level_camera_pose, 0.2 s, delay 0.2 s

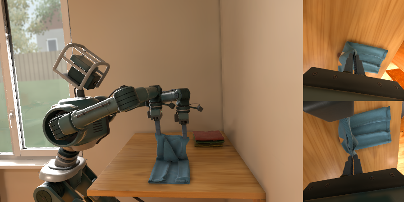R 18 283 1123, 3 100 -4, -14 -3 -99, 5. L 147 304 1099, 0 100 -3, -14 -3 -99, 7. Base. Camera 451, -1 11 99, 100 6 0
R504571531503600496486497401005 L537576525500600497486497401007 B500500500

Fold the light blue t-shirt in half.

R504571531503600496486496401007 B502441501
